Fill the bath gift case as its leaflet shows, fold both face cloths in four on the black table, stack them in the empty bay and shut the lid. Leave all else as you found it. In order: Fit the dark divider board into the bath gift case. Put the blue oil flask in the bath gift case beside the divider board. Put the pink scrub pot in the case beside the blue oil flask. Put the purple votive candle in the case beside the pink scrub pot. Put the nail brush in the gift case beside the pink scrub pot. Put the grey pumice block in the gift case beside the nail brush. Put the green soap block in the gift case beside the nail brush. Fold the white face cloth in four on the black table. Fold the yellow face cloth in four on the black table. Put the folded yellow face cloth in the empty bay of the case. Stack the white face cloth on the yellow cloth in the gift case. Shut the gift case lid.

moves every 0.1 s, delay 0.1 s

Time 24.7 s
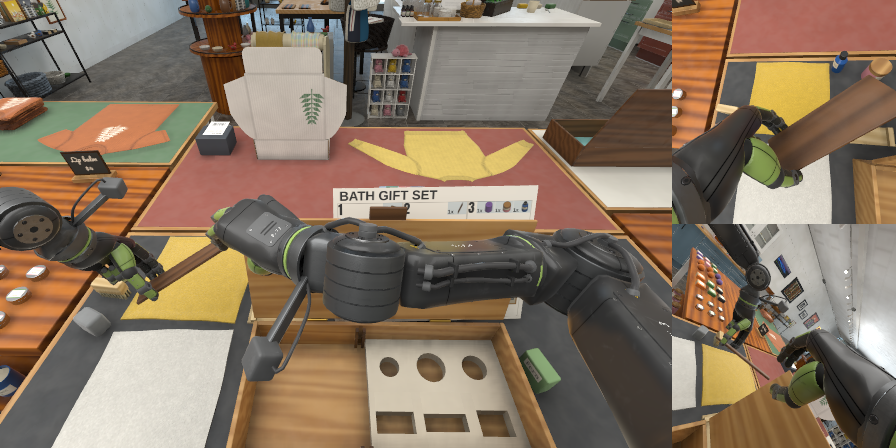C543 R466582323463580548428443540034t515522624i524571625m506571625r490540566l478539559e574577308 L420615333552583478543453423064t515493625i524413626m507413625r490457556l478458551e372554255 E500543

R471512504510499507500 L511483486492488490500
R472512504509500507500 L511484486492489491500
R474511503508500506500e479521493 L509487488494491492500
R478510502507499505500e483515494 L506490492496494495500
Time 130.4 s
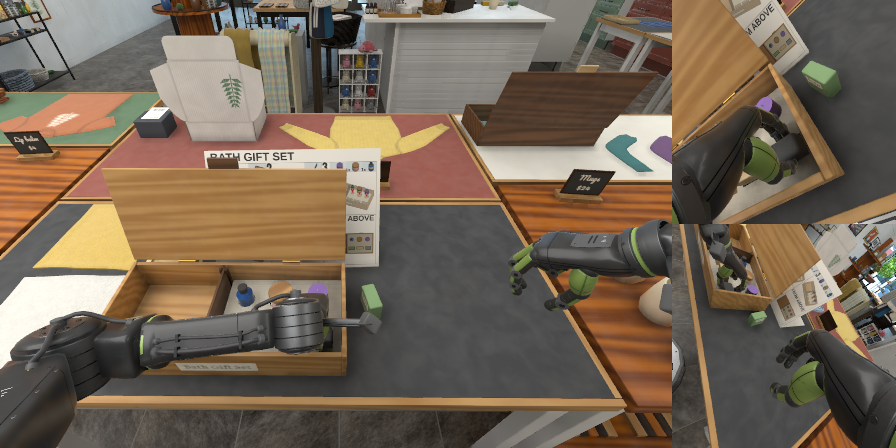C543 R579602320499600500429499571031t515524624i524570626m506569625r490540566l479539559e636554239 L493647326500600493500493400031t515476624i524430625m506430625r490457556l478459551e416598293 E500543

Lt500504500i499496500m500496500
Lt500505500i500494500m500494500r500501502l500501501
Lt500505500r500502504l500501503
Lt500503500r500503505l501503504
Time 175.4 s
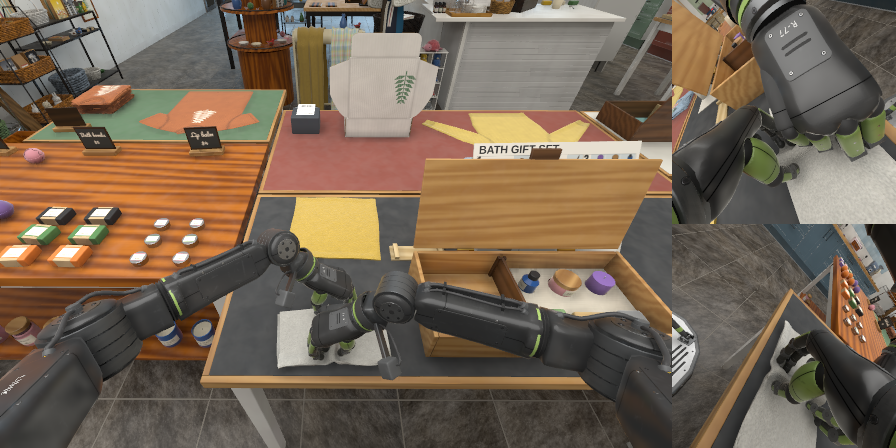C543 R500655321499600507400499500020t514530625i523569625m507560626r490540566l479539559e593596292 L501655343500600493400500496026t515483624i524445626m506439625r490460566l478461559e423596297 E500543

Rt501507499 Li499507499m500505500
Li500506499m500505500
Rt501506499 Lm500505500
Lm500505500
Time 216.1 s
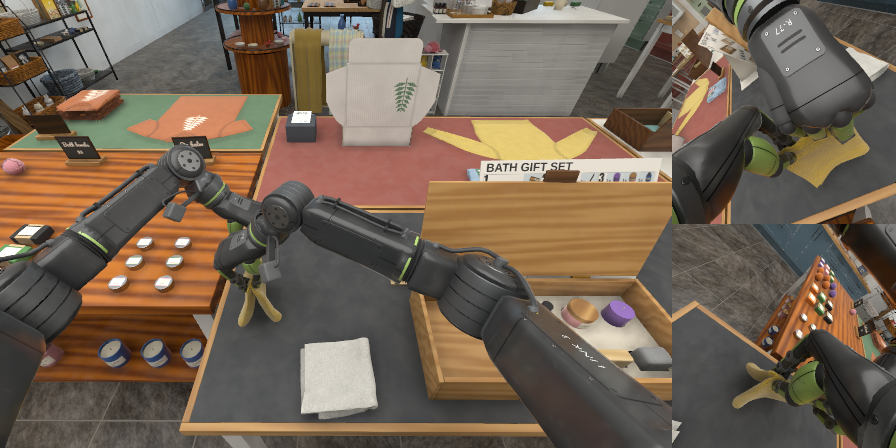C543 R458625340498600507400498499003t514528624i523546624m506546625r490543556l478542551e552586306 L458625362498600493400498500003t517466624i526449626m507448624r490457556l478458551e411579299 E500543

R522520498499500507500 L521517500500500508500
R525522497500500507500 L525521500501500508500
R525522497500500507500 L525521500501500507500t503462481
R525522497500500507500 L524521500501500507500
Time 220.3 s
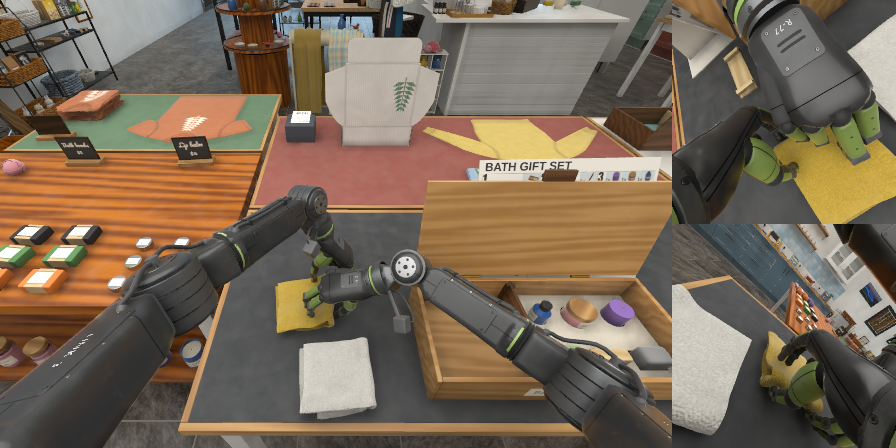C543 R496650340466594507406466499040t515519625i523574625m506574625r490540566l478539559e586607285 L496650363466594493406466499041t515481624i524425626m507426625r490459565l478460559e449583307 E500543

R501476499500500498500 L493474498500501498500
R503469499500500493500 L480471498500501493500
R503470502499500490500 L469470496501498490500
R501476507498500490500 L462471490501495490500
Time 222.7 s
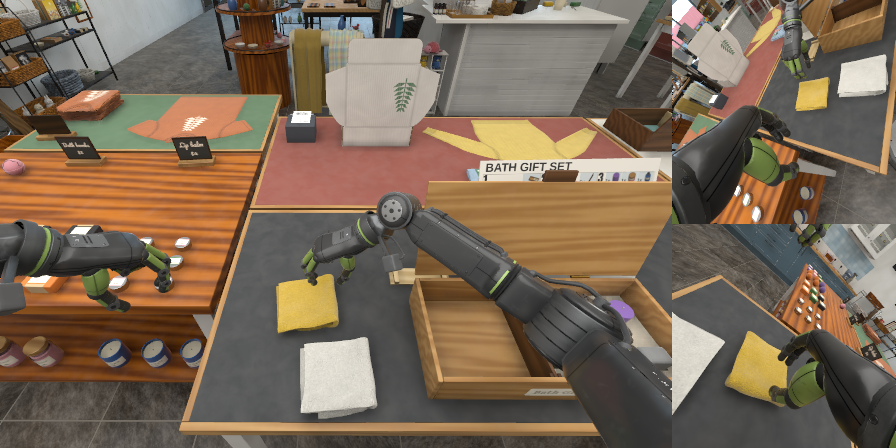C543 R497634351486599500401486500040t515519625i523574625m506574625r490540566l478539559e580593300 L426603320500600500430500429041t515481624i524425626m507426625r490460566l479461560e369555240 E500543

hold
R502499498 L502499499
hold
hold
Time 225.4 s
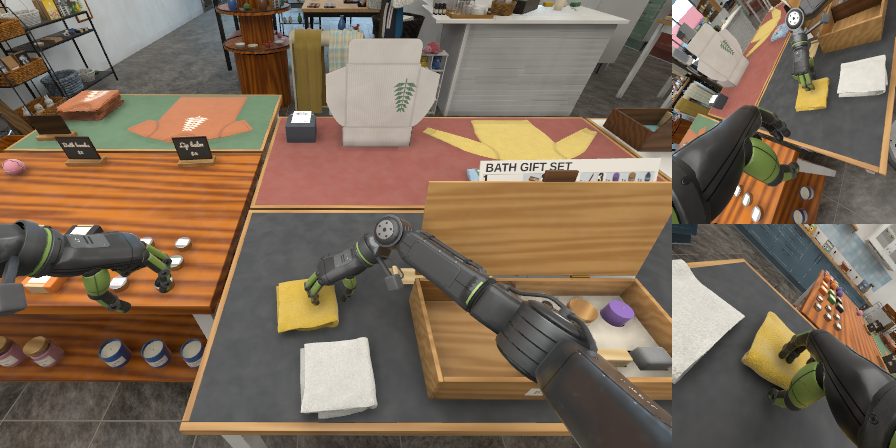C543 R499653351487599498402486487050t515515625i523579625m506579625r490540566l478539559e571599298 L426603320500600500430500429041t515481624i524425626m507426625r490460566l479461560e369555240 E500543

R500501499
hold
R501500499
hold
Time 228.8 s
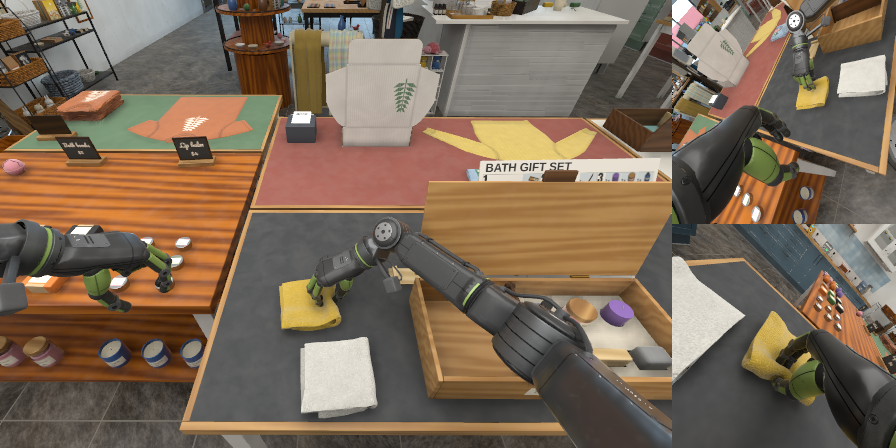C543 R498654352486599498402485487018t515534625i524566626m507566626r490540566l478539559e570599299 L426603320500600500430500429041t515481624i524425626m507426625r490460566l479461560e369555240 E500543

hold
R503503499t500505499
Rt500505499
R503502499
Rt500504500
R503503499t500504500
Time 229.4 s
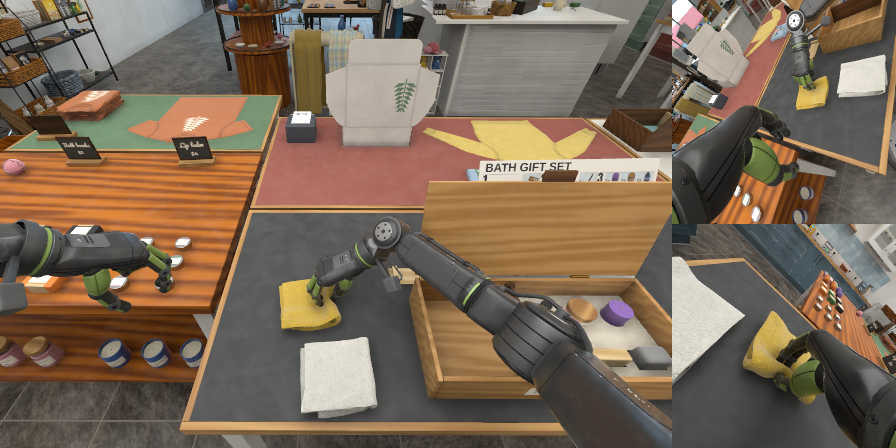C543 R498654352486599498402486487014t515538624i524567626m507567626r490540566l478539559e570599299 L426603320500600500430500429041t515481624i524425626m507426625r490460566l479461560e369555240 E500543

Rt500505500
Rt501507499m499498499
hold
Rt502507497i499494498m499495498
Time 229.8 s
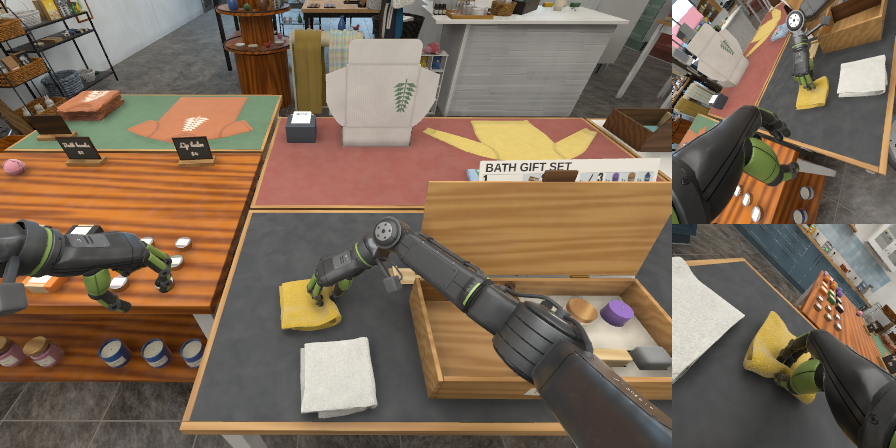C543 R498654352486599498402486487011t514541625i524567626m506567626r490540566l478539559e570599299 L426603320500600500430500429041t515481624i524425626m507426625r490460566l479461560e369555240 E500543

R502502499t503520491i498487496m499488496r500500498l501500498
Rt505532483i497480494m499482493r500500497
Rt506534481i497479493m499481492l501501497
R503502499r500500497
Rr500500497l501500498
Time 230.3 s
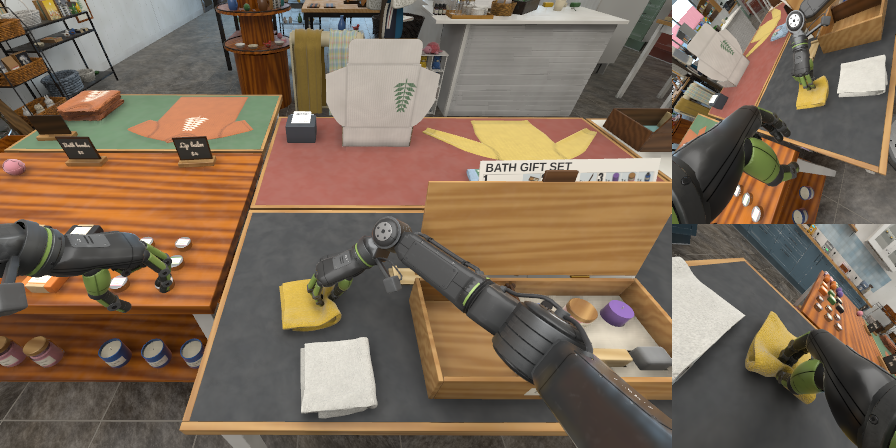C543 R498654352486599498402486487006t513544624i523565626m506565625r490540563l479540557e571599299 L426603320500600500430500429041t515481624i524425626m507426625r490460566l479461560e369555240 E500543

Rl500500498
Rr500500497l500500498
Rl500500498
R502498499r500501497l500501498
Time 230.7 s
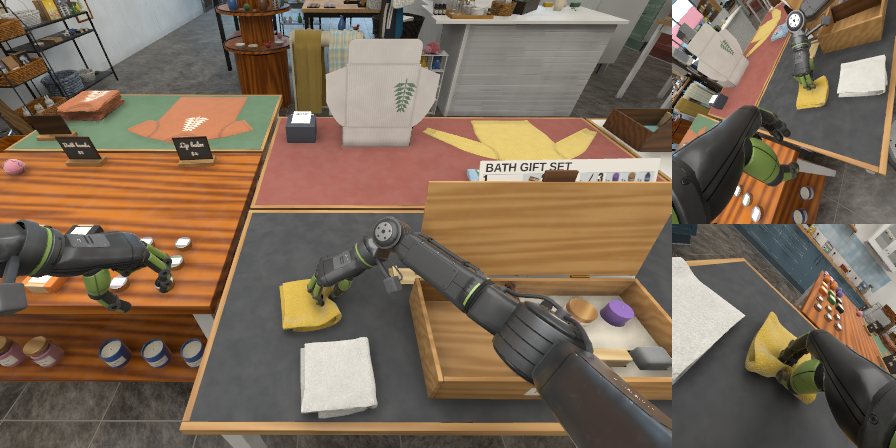C543 R498654352486599498402486487006t513544623i523565626m506565625r490540559l479540554e571599299 L426603320500600500430500429041t515481624i524425626m507426625r490460566l479461560e369555240 E500543

R502494499l500501498
R501486499r500501498l500501498
R499477499r500501498
R498471499l500501499
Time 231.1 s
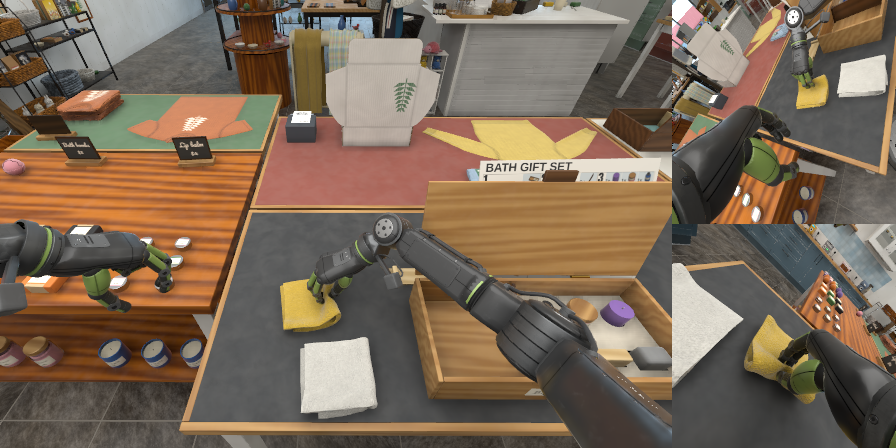C543 R498649351486599498402486487005t513544623i523564626m505564625r490541557l478541552e572597299 L426603320500600500430500429041t515481624i524425626m507426625r490460566l479461560e369555240 E500543

R498469497500501500500r499501499
R499466493500502500500r499502499
R501463491500503500500
R503462488500503500500
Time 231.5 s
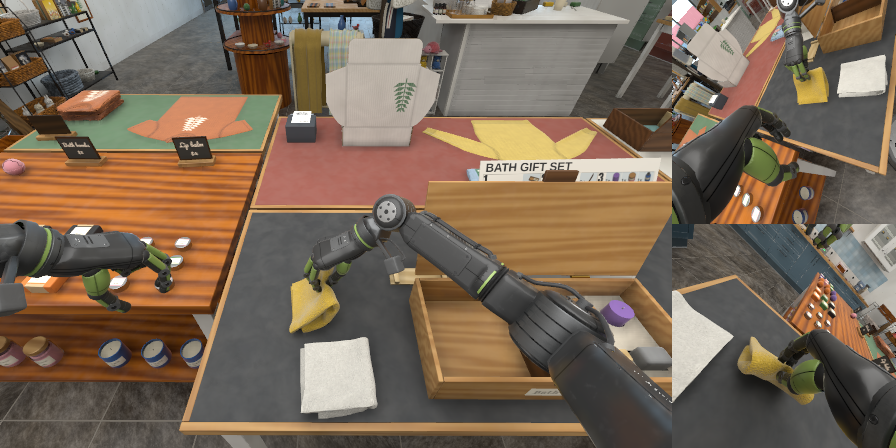C543 R497635349487599499401487490005t513544623i523564626m505564625r490543556l478542551e577594300 L426603320500600500430500429041t515481624i524425626m507426625r490460566l479461560e369555240 E500543

R503461486500504500500
R503461485499504500500e517486502
R504462484499504500500
R509463484500504500500
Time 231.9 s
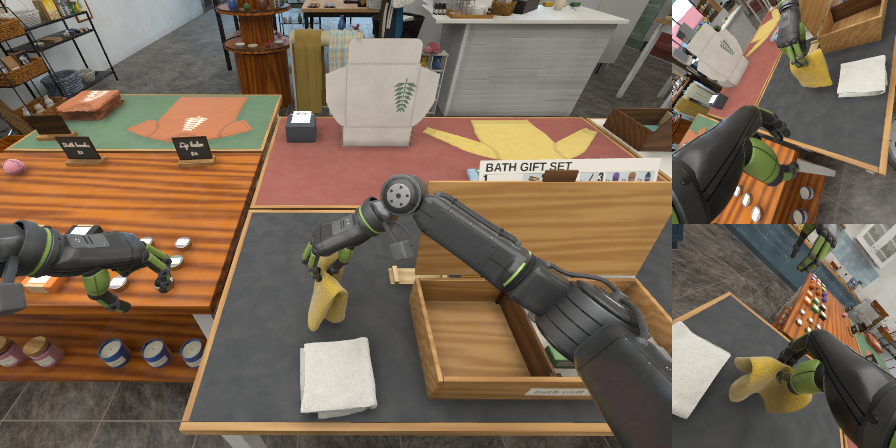C543 R498618343487599499401487496005t513544623i523564625m505564625r490543556l478542551e585588301 L426603320500600500430500429041t515481624i524425626m507426625r490460566l479461560e369555240 E500543

R515466484500503500500
R525476485500502501500
R534486486
R539493488499501500500
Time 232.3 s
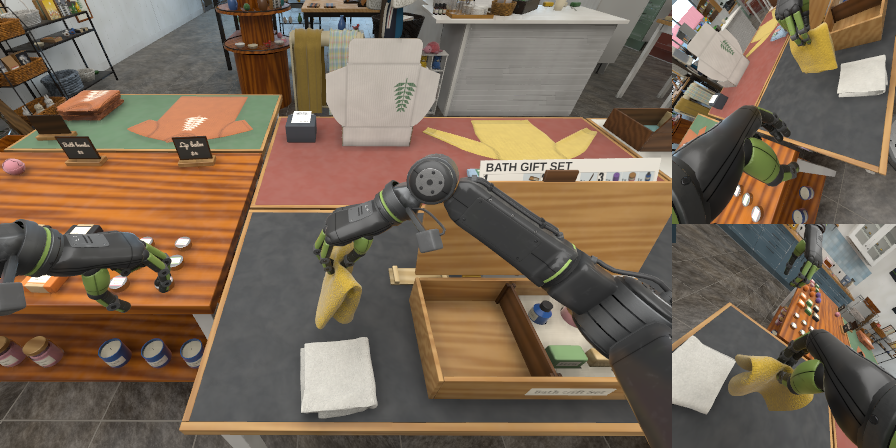C543 R508607337487599500401487499005t513544623i523564625m505564625r490543556l478542551e595585297 L426603320500600500430500429041t515481624i524425626m507426625r490460566l479461560e369555240 E500543

R540496490
R540498490
R539498490
R540497490
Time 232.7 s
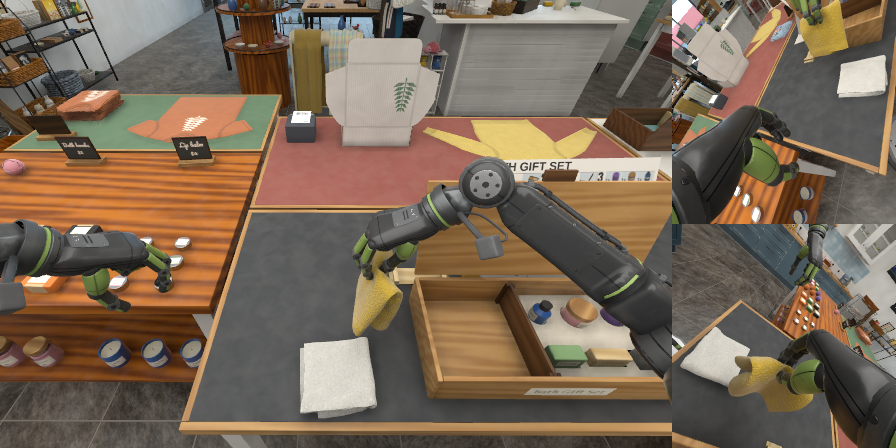C543 R527606333487599500401487500005t513544623i523563625m505564625r490543556l478542551e608584288 L426603320500600500430500429041t515481624i524425626m507426625r490460566l479461560e369555240 E500543

R540498489
R539501490
R536505492500500498500
R531513495500500496500
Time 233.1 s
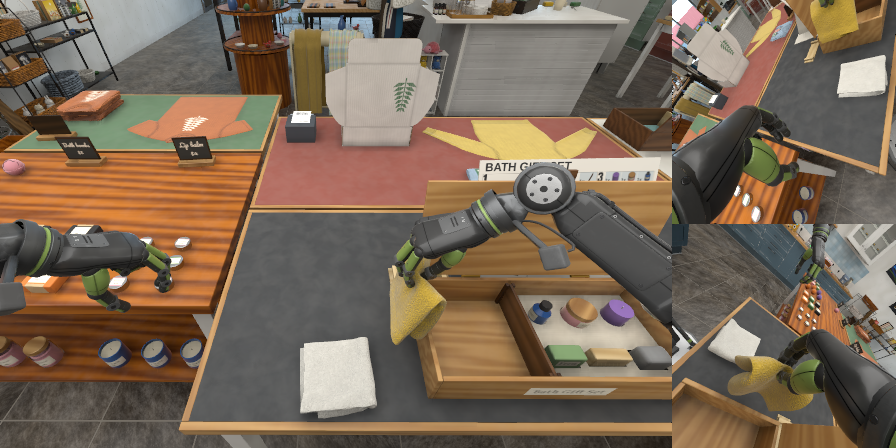C543 R542607330488599500401488500005t513544623i523563625m505564625r490543556l478542551e617582278 L426603320500600500430500429041t515481624i524425626m507426625r490460566l479461560e368555240 E500543

R526519498499499495500e510496488
R521524499499500495500
R518524500500500494500
R517525500500500494500
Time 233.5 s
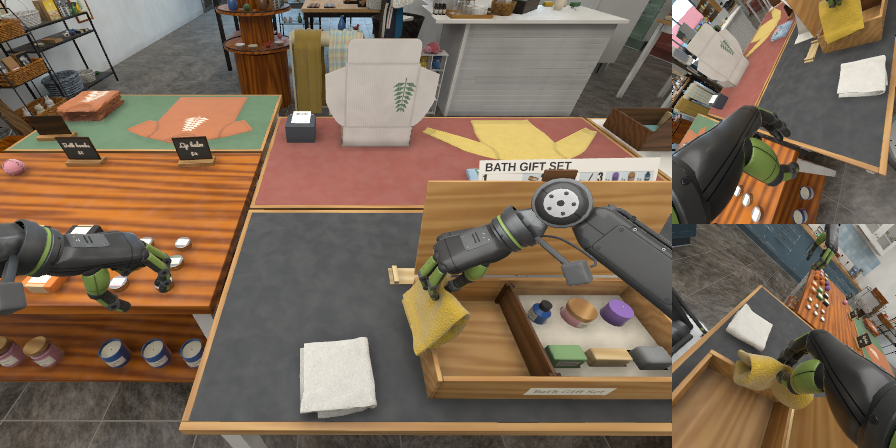C543 R553618330496600499400496500005t513544624i523563625m505564625r490543556l478542551e621582273 L426603320500600500430500429041t515481624i524425626m507426625r490460566l479461560e368555240 E500543

R517523500500500494500
R517522499500500494500
R518522499500500493500
R518520499501500494500
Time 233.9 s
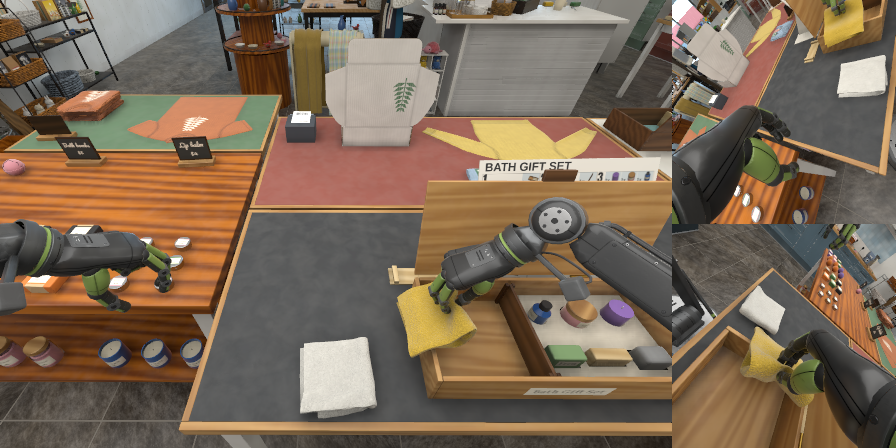C543 R559627330504600499400504500005t513544624i523563625m505564625r490543556l478542551e622583271 L426603320500600500430500429041t515481624i524425626m507426625r490460566l479461560e368555240 E500543

R518519499501500494500
R517519499500500494500
R517518498500500493500
R517517498500500494500
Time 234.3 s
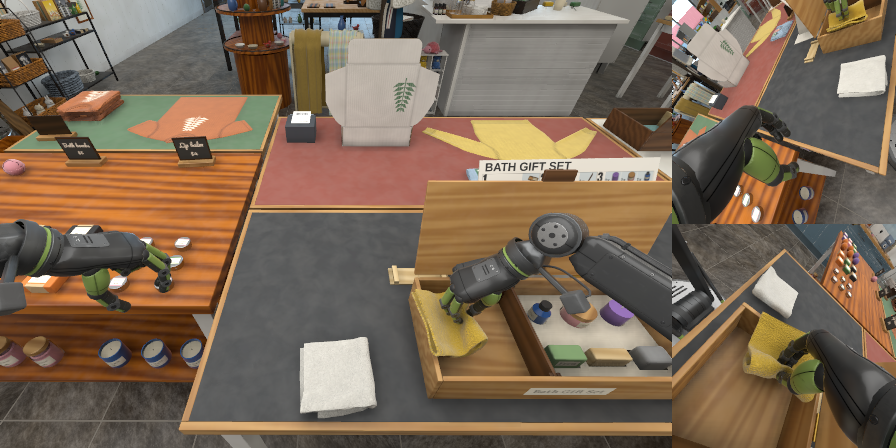C543 R567636329513599500401513499005t513544624i523563625m505564625r490543556l478542551e622583269 L426603320500600500430500429041t515481624i524425626m507426625r490460566l479461560e368555240 E500543

R517516498500500495500
R517515497500500495500
R517513496501500495500
R516512495501500496500
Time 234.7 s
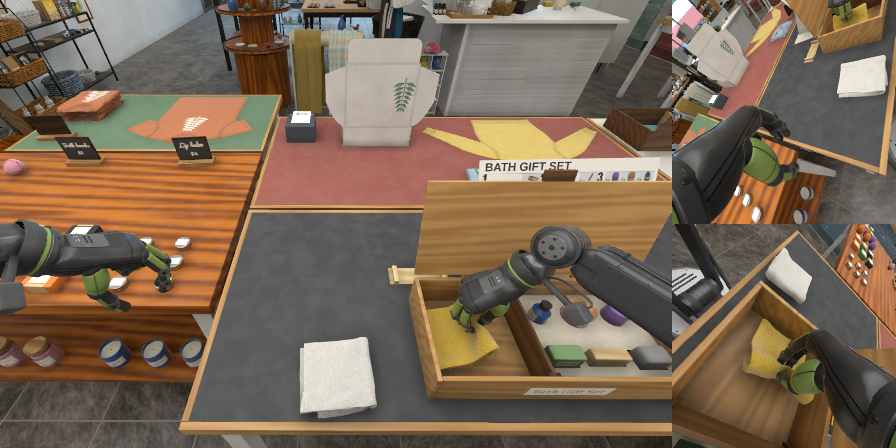C543 R575643329520598500402520499005t513544624i523563625m505564625r490543556l478542551e623584267 L426603320500600500430500429041t515481624i524425626m507426625r490460566l479461560e368555240 E500543

R515511495500500496500
R515511496500500496500
R514510496500500497500
R510507496500500498500
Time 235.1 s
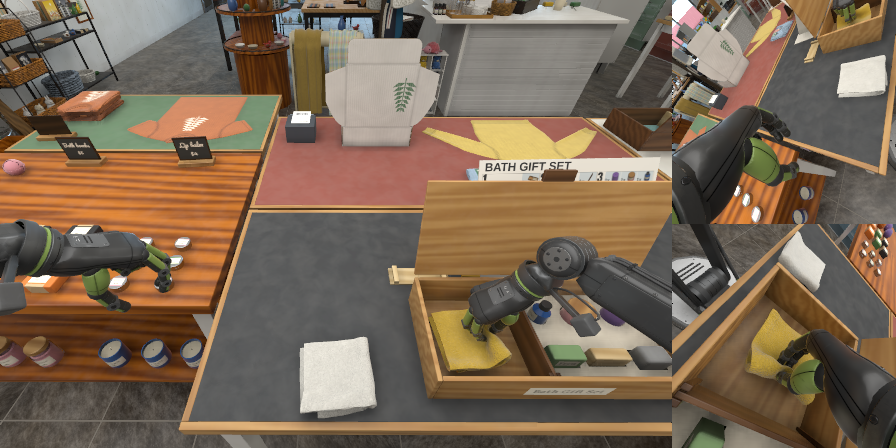C543 R581648327525597500403525499005t513544624i523563625m505564624r490543556l478542551e624583265 L426603320500600500430500429041t515481624i524425626m507426625r490460566l479461560e368555240 E500543

R507504497500500498500
hold
hold
hold
Rt506529484i499485494m500486494r500500501
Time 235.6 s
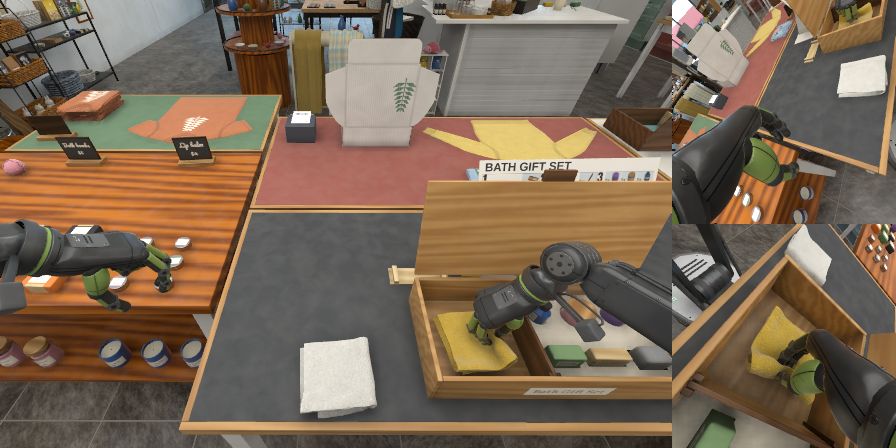C543 R583649327527596500404527499005t513544624i523562625m505564624r490543556l478542551e625583264 L426603320500600500430500429041t515481624i524425626m507426625r490460566l479461560e368555240 E500543

Rt504509495i500496498m501496498r500499502l500500502
Rt502485500i500508500m501507500r500498505l501498504
Rt502477501i500512501m500511501r500497508l501497507
Rt502475500i500512500m500512501r500498507l501498506
Rt501483500i501510500m500510501
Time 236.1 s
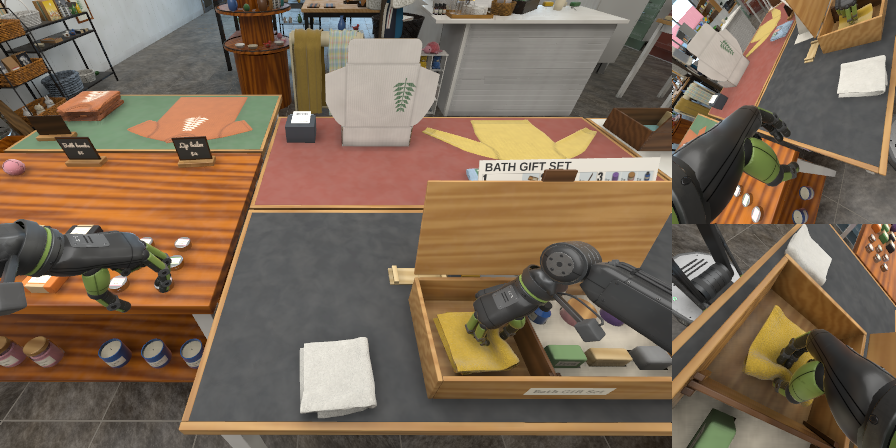C543 R583649327527596500404527499033t515523624i523571625m506572625r490540564l479539558e625583264 L426603320500600500430500429041t515481624i524425626m507426625r490460566l479461560e368555240 E500543

Rt500495500i501508500m500507501r500500502l500500502
Rt500501500
R499499499i500505501m500504501r500500501
R498496499i500504501
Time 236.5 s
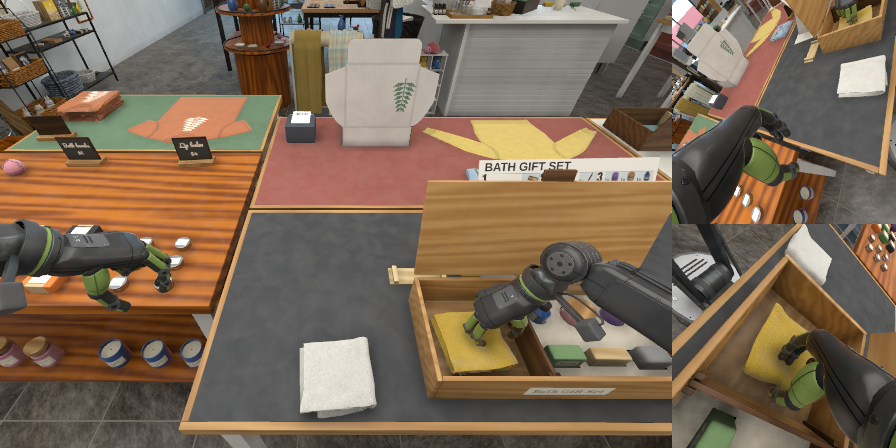C543 R583649327527596500404527499043t515518624i524576625m506576625r490540566l478539559e625583264 L426603320500600500430500429041t515481624i524425626m507426625r490460566l479461560e368555240 E500543

R497490499i500503501m500503501
R495484499
R494475499i500499500m500499500
R493466499i500496500m500497500
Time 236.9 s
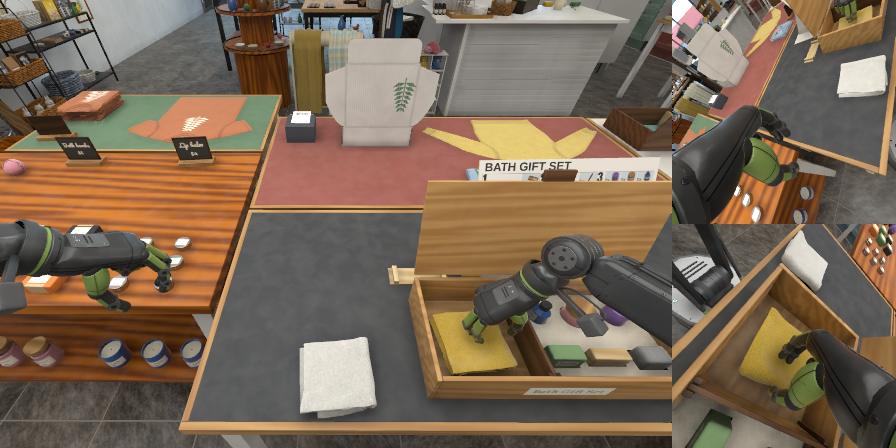C543 R581643326527596500404527499045t515519624i524579626m506578626r490540566l478539560e625581264 L426603320500600500430500429041t515481624i524425626m507426625r490460566l479461560e368555240 E500543

R492458499m500496499
R491453498500500501500
R482461496500498503500e500489508
R466479491499496504500
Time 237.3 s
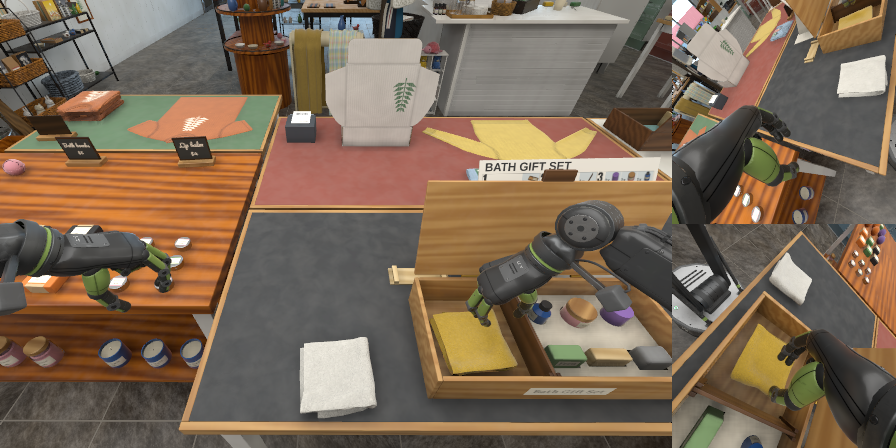C543 R576625326525597501403525498041t515519624i524575626m506575625r490540566l478539560e626577266 L426603320500600500430500429041t515481624i524425626m507426625r490460566l479461560e368555240 E500543

R453495488499494506500
R449505487499493507500
R449509486499495508500
R449509486499497509500
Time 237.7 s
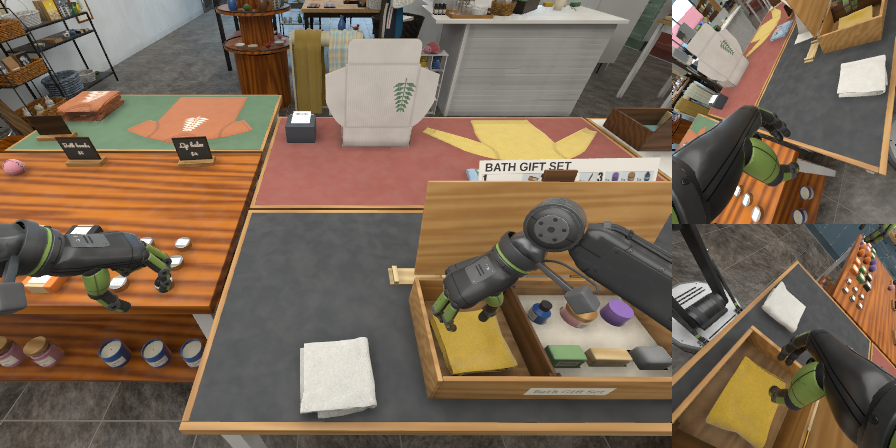C543 R555626321516599501402516490041t515519624i524575626m506575625r490540566l478539560e621582272 L426603320500600500430500429041t515481624i524425626m507426625r490460566l479461560e369555240 E500543

R450510486499498511500
R450511486499500512500
R452510487499501513500
R453509487500502513500
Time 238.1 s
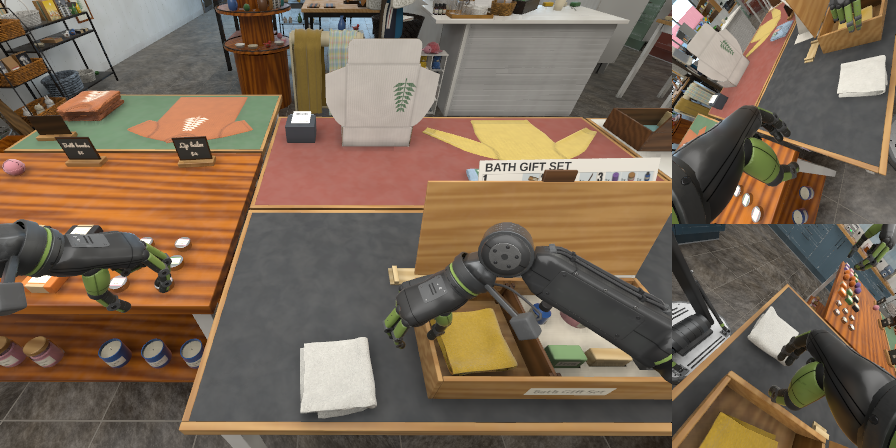C543 R532630315499600499401499489041t515519624i524575626m506575625r490540566l478539560e614591275 L426603320500600500430500429041t515481624i524425626m507426625r490460566l479461560e369555240 E500543

R461508489500502511500
R474506492500501508500
R486503495500501504500
hold
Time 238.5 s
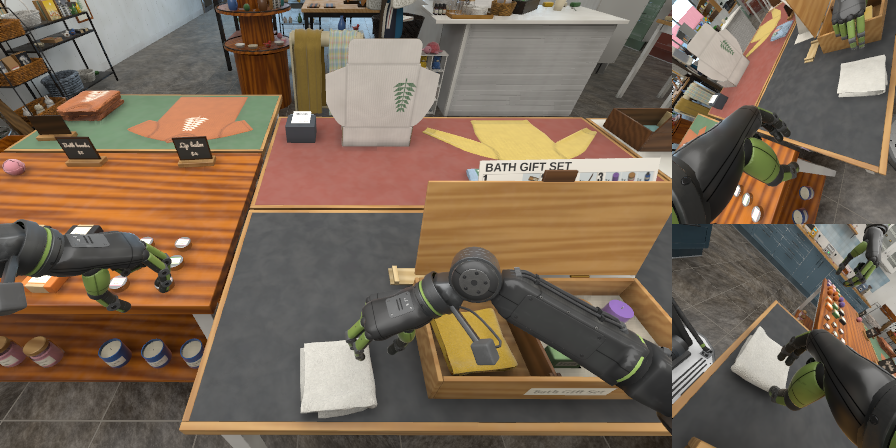C543 R519633312488599499401487491041t515519624i524575626m506575625r490540566l478539560e609598275 L426603320500600500430500429041t515481624i524425626m507426625r490460566l479461560e369555240 E500543

R500500499500500501500
hold
hold
R501503499t500495500i500504499m500505500
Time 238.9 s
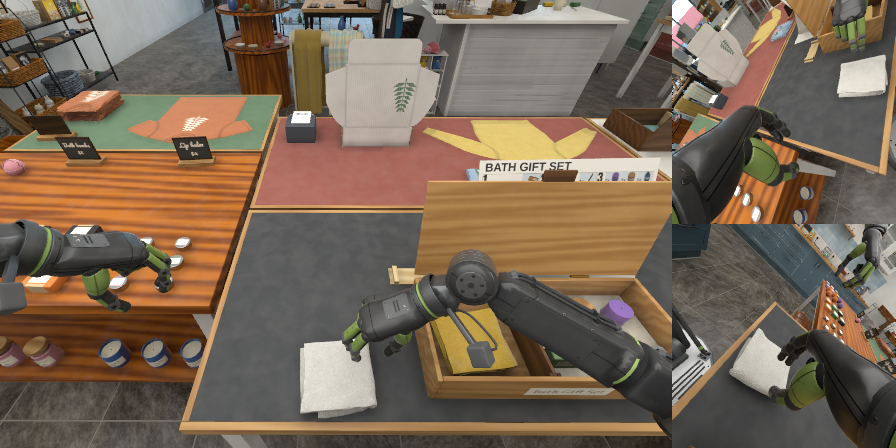C543 R518633312487599499401487491041t515519624i524575626m506575625r490540566l478539560e609598275 L426603320500600500430500429041t515481624i524425626m507426625r490460566l479461560e369555240 E500543

R501508498500501500500
R499516498500502500500i500504500
R499523498
R499526497500502501500e499507494
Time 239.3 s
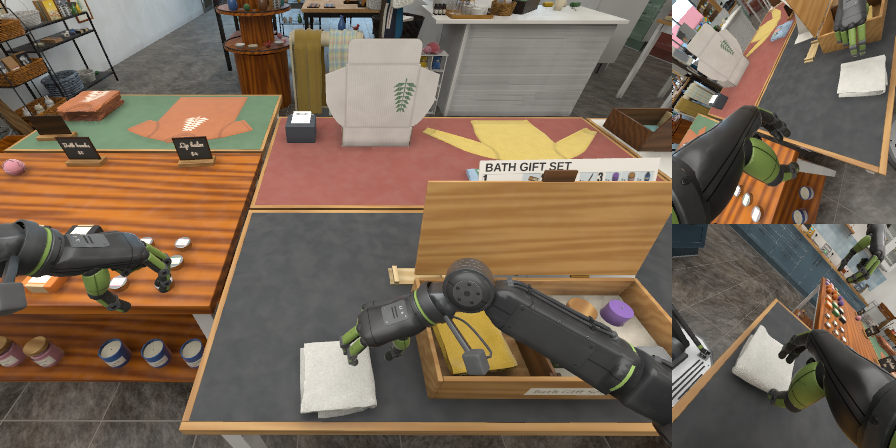C543 R518642311487599499401487493051t515514624i524579626m506579625r490540566l478539560e609600273 L426603320500600500430500429041t515481624i524425626m507426625r490460566l479461560e369555240 E500543

R499525497
R500520498
R500515499
R500510500
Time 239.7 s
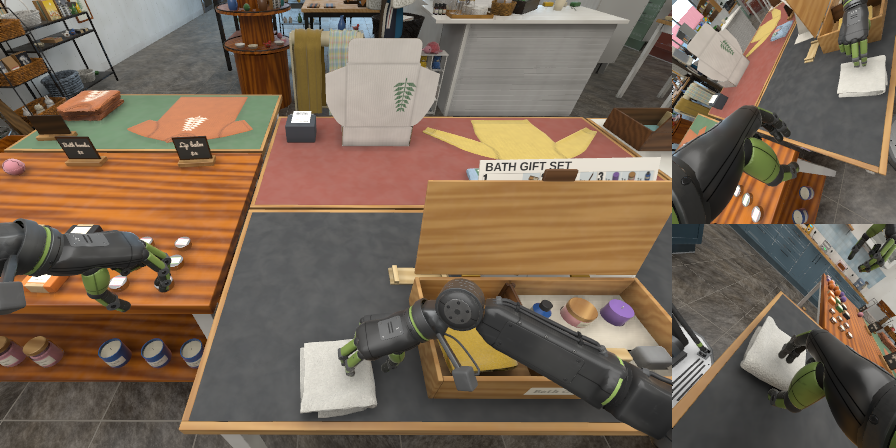C543 R517649311486599499401486494051t515514624i524579626m506580625r490540566l478539560e608603271 L426602320500600500430500429041t515481624i524425626m507426625r490460566l479461560e369555240 E500543

R501506499
hold
R501500499
hold
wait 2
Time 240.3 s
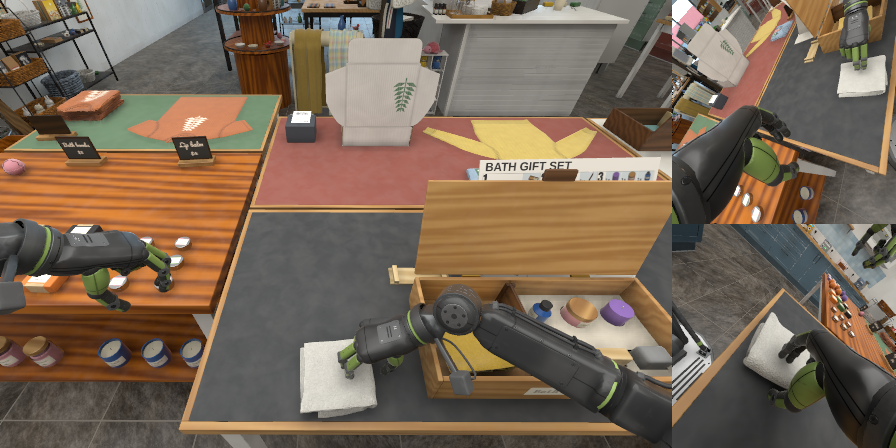C543 R517651311486599499401486494051t515514624i524579626m506580625r490540566l478539560e608604271 L426602320500600500430500429041t515481624i524425626m507426625r490460566l479461560e369555240 E500543

hold
R501499500
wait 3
R500500499
R500501499
R500502499
R500502499
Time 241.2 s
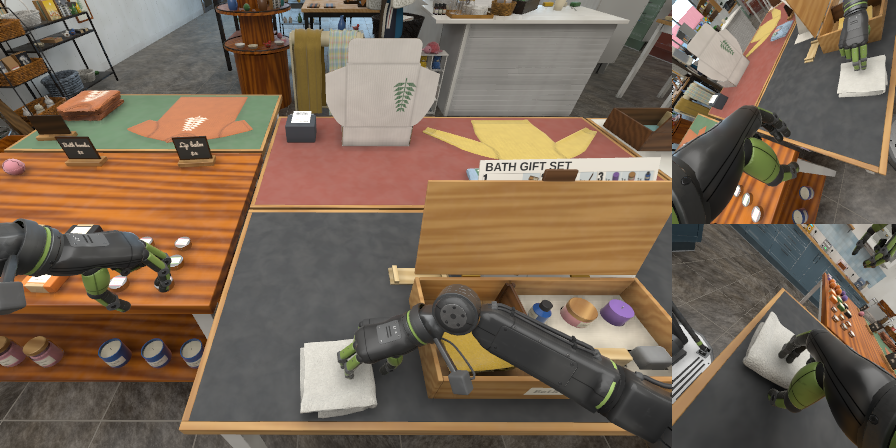C543 R517652311486599499401486494051t515514624i524579626m506579625r490540566l478539560e607604271 L426602320500600500430500429041t515481624i524425626m507426625r490460566l479461560e369555240 E500543

R501502499
R501502499
R500502499
R500502499
